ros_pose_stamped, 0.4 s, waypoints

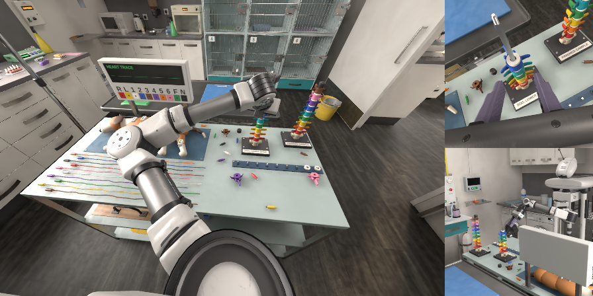R 789 -104 269, 67 -21 -71, -30 -95 0, 44. Base. Camera 250 8 606, 69 7 -72, 10 -100 0
pose: {position: {x: 0.7888, y: -0.1035, z: 0.2685}, orientation: {x: 0.915, y: -0.140, z: 0.375, w: 0.059}}
gripper: {position: 0.0436}
base: {forward: 0.0000, left: 0.0000, turn_left: 0.000}

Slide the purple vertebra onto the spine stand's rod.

pose: {position: {x: 0.7621, y: -0.0842, z: 0.2382}, orientation: {x: 0.856, y: -0.348, z: 0.353, w: 0.148}}
gripper: {position: 0.0826}
base: {forward: 0.0002, left: -0.0002, turn_left: 0.000}
